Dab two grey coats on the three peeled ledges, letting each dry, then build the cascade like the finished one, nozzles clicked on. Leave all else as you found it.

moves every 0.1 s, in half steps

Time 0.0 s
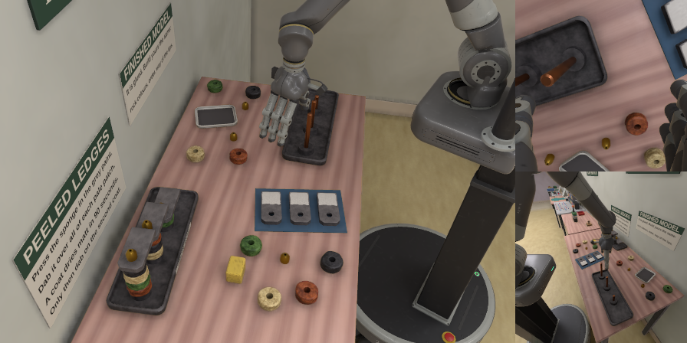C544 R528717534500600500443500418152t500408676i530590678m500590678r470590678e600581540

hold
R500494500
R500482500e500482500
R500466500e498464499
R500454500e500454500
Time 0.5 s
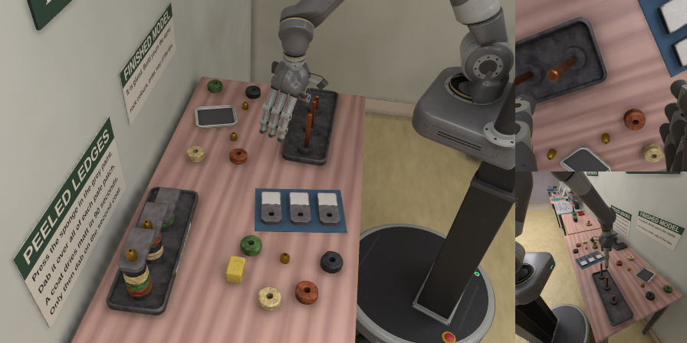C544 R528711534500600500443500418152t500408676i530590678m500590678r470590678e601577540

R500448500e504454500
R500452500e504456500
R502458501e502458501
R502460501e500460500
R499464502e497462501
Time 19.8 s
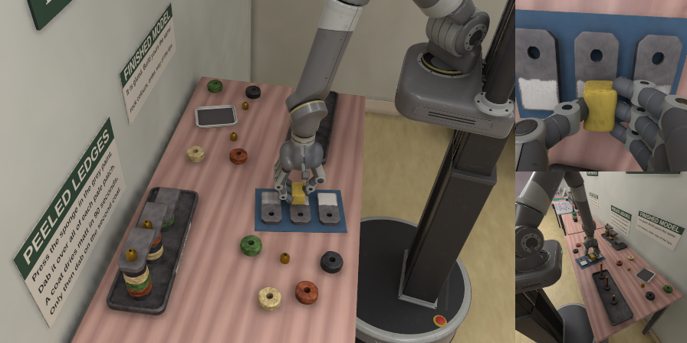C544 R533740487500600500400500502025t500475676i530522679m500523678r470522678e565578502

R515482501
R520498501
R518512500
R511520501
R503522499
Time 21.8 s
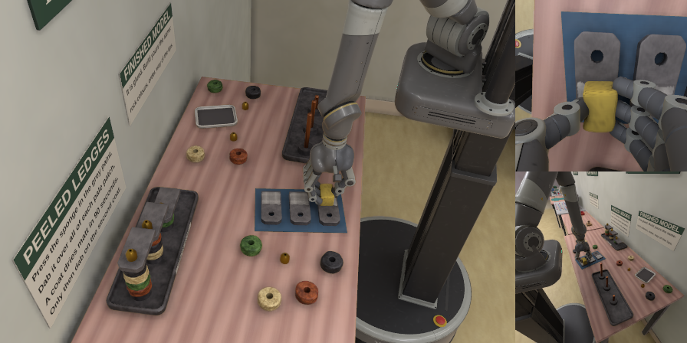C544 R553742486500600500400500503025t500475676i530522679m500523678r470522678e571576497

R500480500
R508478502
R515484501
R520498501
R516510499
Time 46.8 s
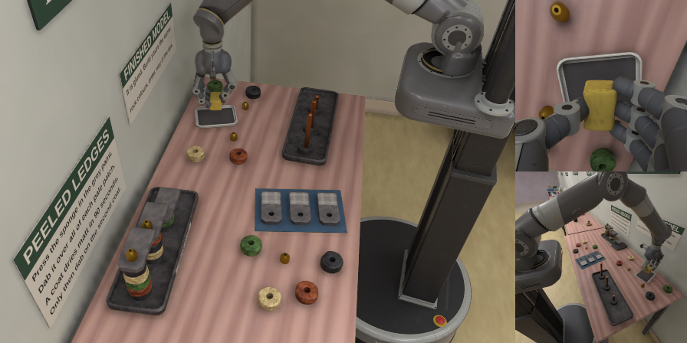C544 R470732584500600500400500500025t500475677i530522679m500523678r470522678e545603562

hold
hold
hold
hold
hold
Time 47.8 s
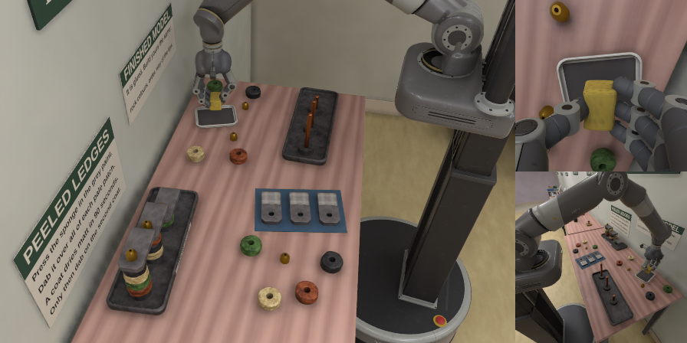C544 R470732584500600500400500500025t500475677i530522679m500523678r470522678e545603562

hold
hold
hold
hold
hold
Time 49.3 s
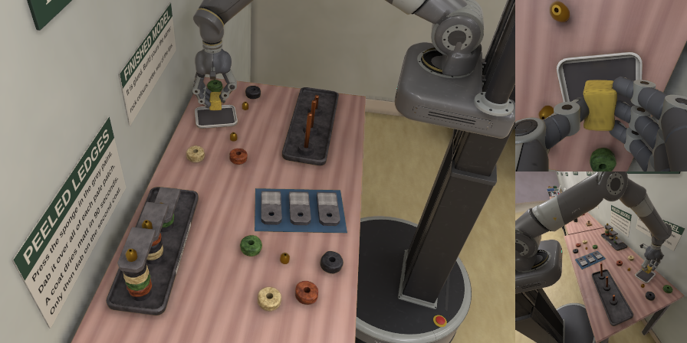C544 R470732584500600500400500500025t500475677i530522679m500523678r470522678e545603562

hold
hold
hold
hold
hold
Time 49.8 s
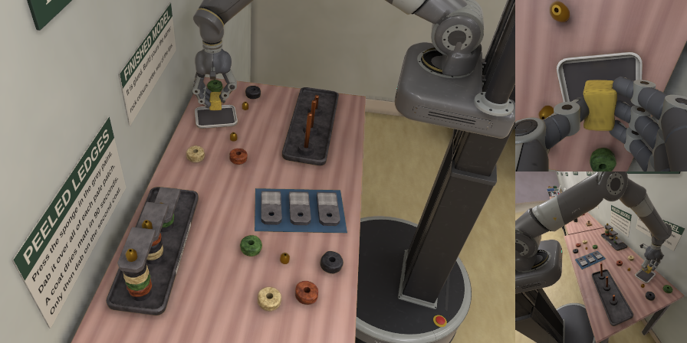C544 R470732584500600500400500500025t500475677i530522679m500523678r470522678e545603562

hold
hold
hold
hold
hold
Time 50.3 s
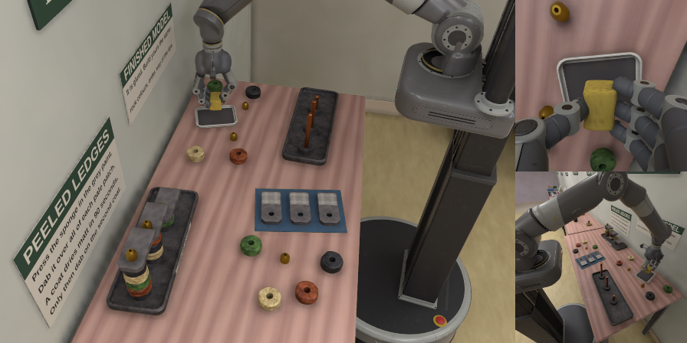C544 R470732584500600500400500500025t500475677i530522679m500523678r470522678e545603562

hold
hold
hold
hold
hold
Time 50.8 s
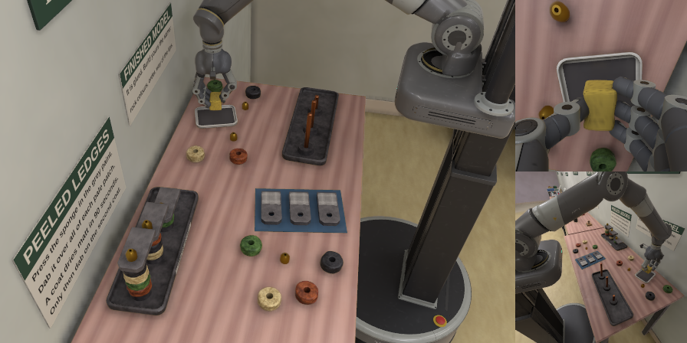C544 R470732584500600500400500500025t500475677i530522679m500523678r470522678e545603562

hold
hold
hold
hold
hold
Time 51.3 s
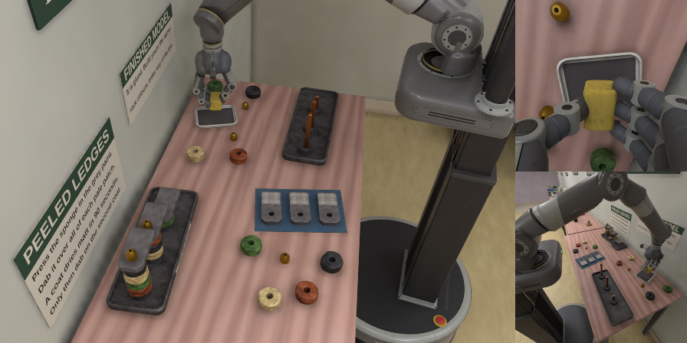C544 R470732584500600500400500500025t500475677i530522679m500523678r470522678e545603562

hold
hold
hold
hold
hold
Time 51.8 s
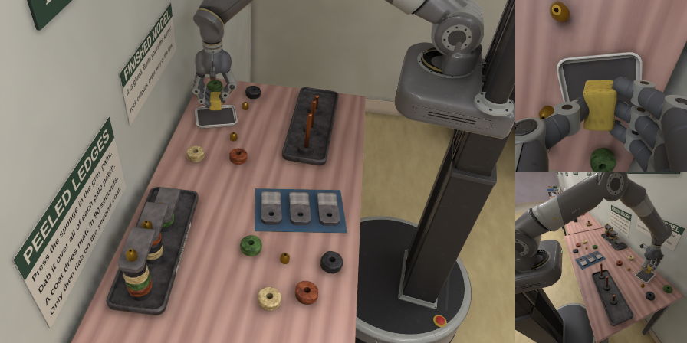C544 R470732584500600500400500500025t500475677i530522679m500523678r470522678e545603562

hold
hold
hold
hold
hold
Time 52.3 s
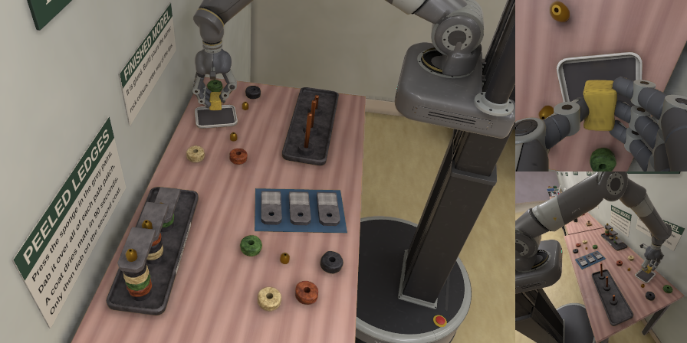C544 R470732584500600500400500500025t500475677i530522679m500523678r470522678e545603562

hold
hold
hold
hold
hold
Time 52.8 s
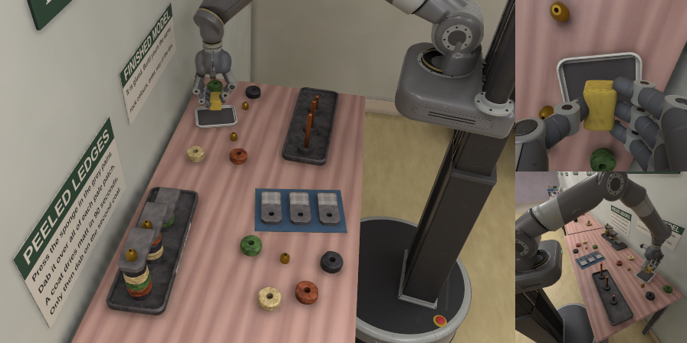C544 R470732584500600500400500500025t500475677i530522679m500523678r470522678e545603562

hold
hold
hold
hold
hold
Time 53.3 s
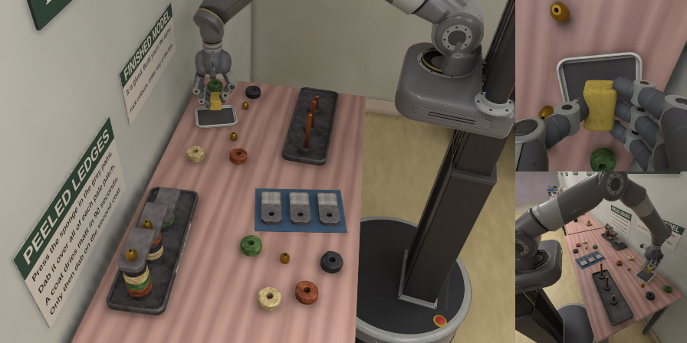C544 R470732584500600500400500500025t500475677i530522679m500523678r470522678e545603562

hold
hold
hold
hold
hold
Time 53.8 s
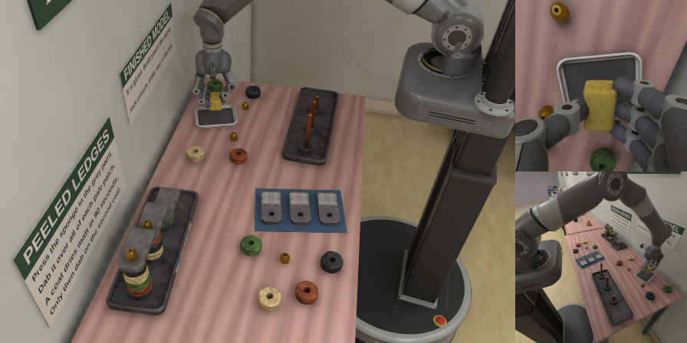C544 R470732584500600500400500500025t500475677i530522679m500523678r470522678e545603562

hold
hold
hold
hold
hold
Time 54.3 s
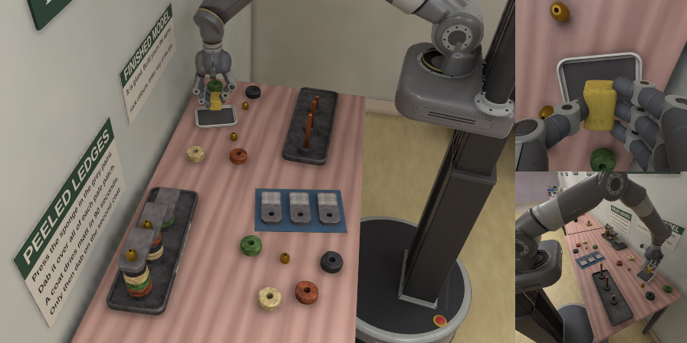C544 R470732584500600500400500500025t500475677i530522679m500523678r470522678e545603562

hold
hold
hold
hold
hold
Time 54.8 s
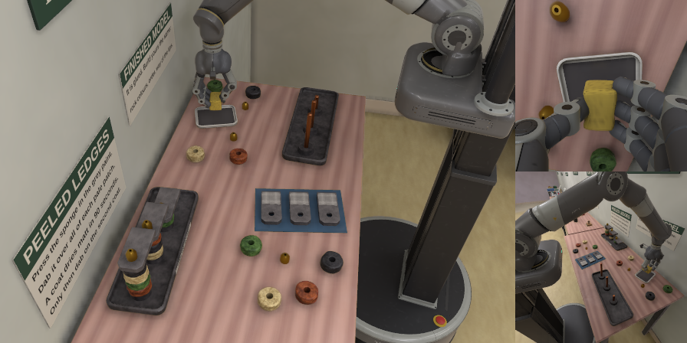C544 R470732584500600500400500500025t500475677i530522679m500523678r470522678e545603562

hold
hold
hold
hold
hold
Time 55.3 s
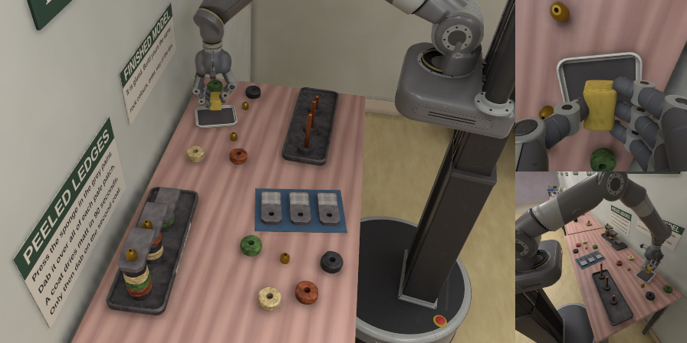C544 R470732584500600500400500500025t500475677i530522679m500523678r470522678e545603562

hold
hold
hold
hold
hold
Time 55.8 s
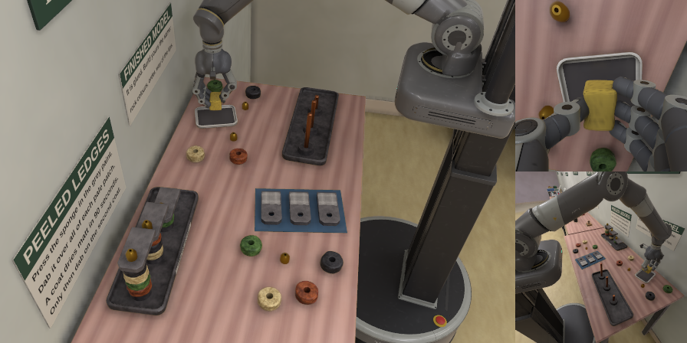C544 R470732584500600500400500500025t500475677i530522679m500523678r470522678e545603562

hold
hold
hold
hold
hold
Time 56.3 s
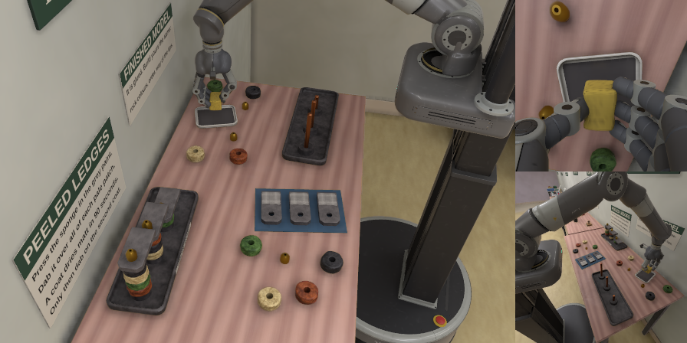C544 R470732584500600500400500500025t500475677i530522679m500523678r470522678e545603562

hold
hold
hold
hold
hold
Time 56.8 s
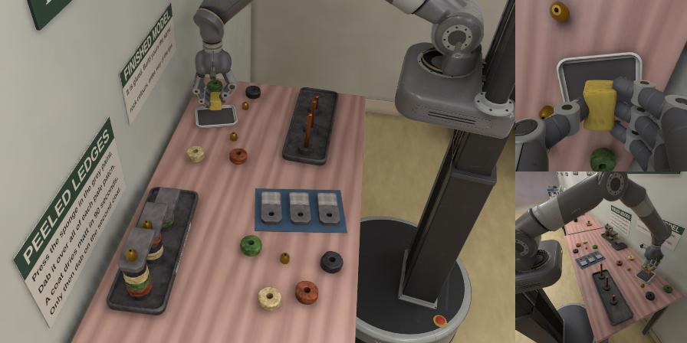C544 R470732584500600500400500500025t500475677i530522679m500523678r470522678e545603562

hold
hold
hold
hold
hold
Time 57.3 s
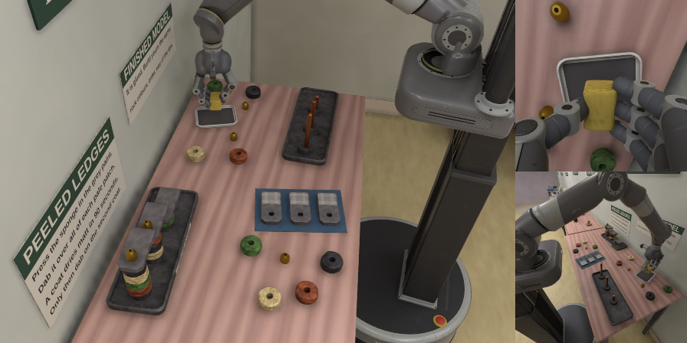C544 R470732584500600500400500500025t500475677i530522679m500523678r470522678e545603562

hold
hold
hold
hold
hold
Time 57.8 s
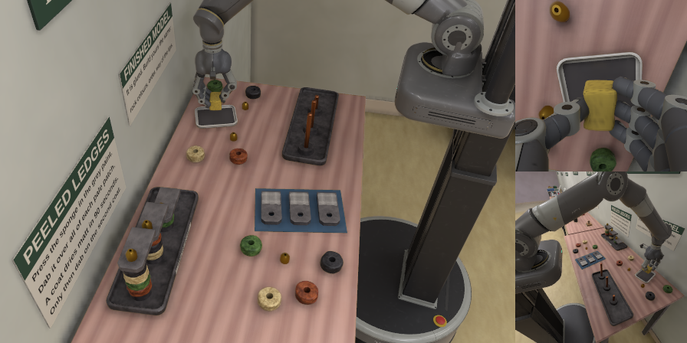C544 R470732584500600500400500500025t500475677i530522679m500523678r470522678e545603562

hold
hold
hold
hold
hold
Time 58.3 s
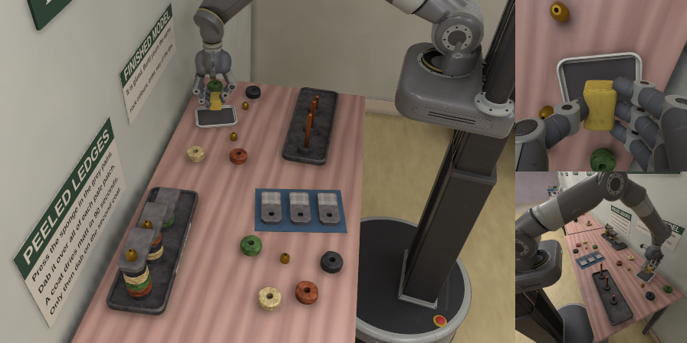C544 R470732584500600500400500500025t500475677i530522679m500523678r470522678e545603562

hold
hold
hold
hold
hold
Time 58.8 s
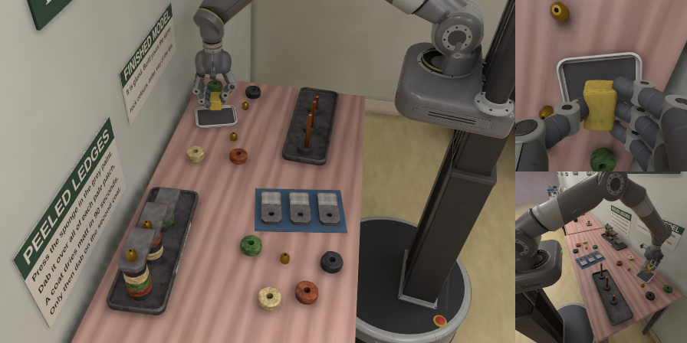C544 R470732584500600500400500500025t500475677i530522679m500523678r470522678e545603562

hold
hold
hold
hold
hold
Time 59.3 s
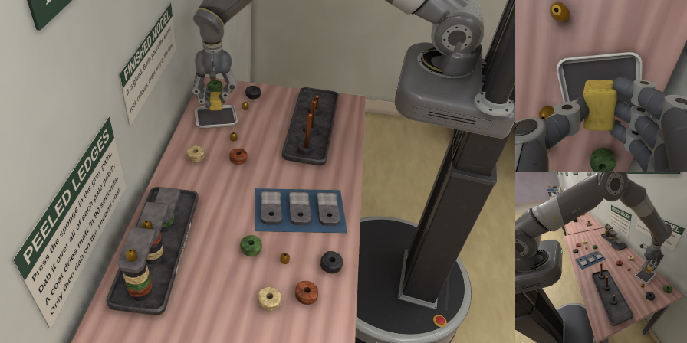C544 R470732584500600500400500500025t500475677i530522679m500523678r470522678e545603562

hold
hold
hold
hold
hold
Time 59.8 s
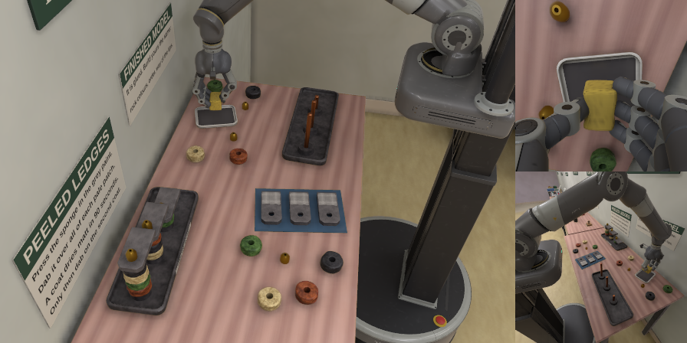C544 R470732584500600500400500500025t500475677i530522679m500523678r470522678e545603562

hold
hold
hold
hold
hold
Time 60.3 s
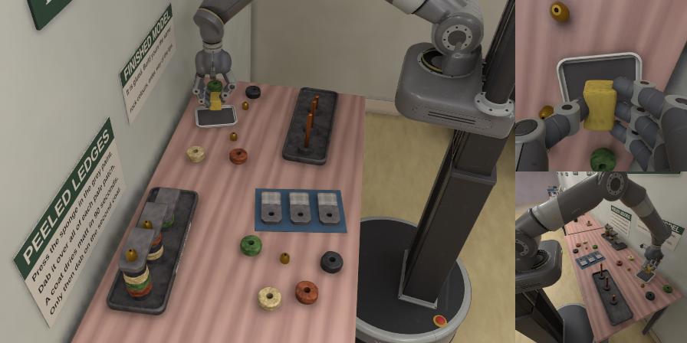C544 R470732584500600500400500500025t500475677i530522679m500523678r470522678e545603562

hold
hold
hold
hold
hold
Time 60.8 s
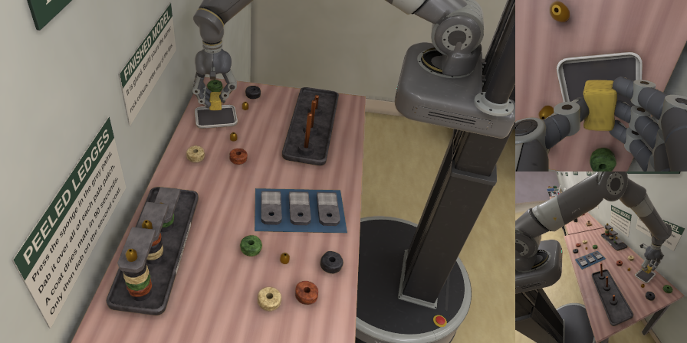C544 R470732584500600500400500500025t500475677i530522679m500523678r470522678e545603562

hold
hold
hold
hold
hold
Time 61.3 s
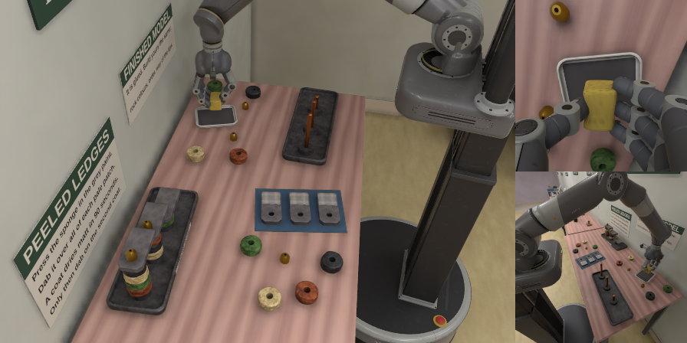C544 R470732584500600500400500500025t500475677i530522679m500523678r470522678e545603562

hold
hold
hold
hold
hold
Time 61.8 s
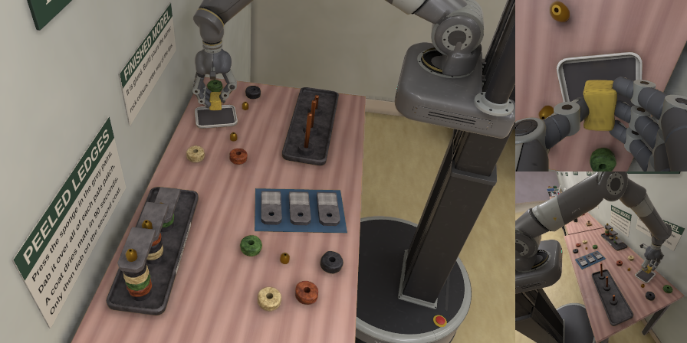C544 R470732584500600500400500500025t500475677i530522679m500523678r470522678e545603562

hold
hold
hold
hold
hold
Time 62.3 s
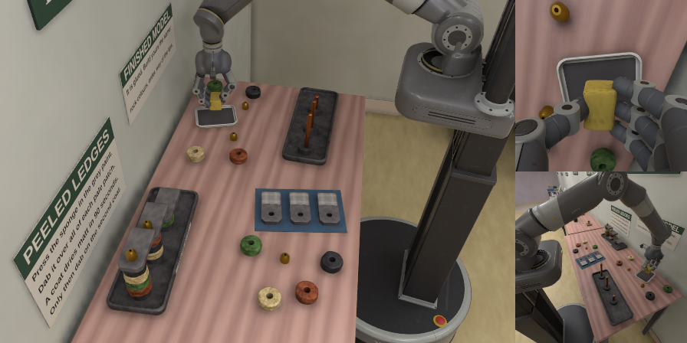C544 R470732584500600500400500500025t500475677i530522679m500523678r470522678e545603562

hold
hold
hold
hold
hold
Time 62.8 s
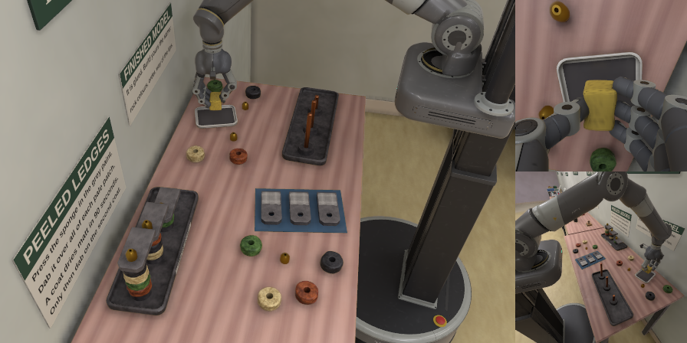C544 R470732584500600500400500500025t500475677i530522679m500523678r470522678e545603562

hold
hold
hold
hold
hold
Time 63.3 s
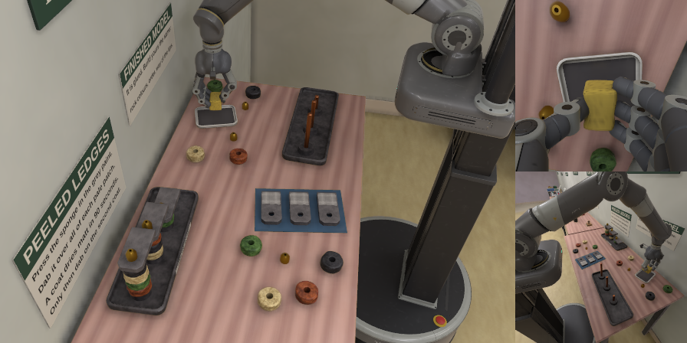C544 R470732584500600500400500500025t500475677i530522679m500523678r470522678e545603562

hold
hold
hold
hold
hold
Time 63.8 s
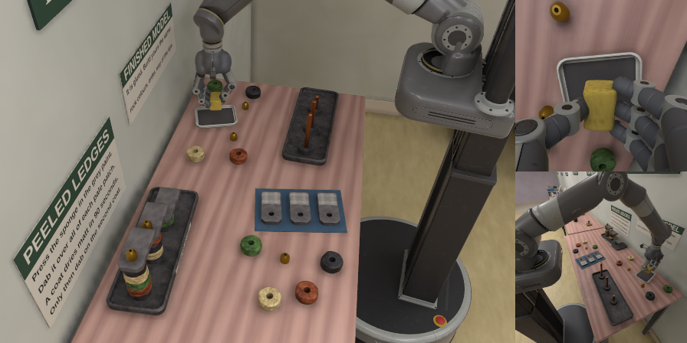C544 R470732584500600500400500500025t500475677i530522679m500523678r470522678e545603562

hold
hold
hold
hold
hold
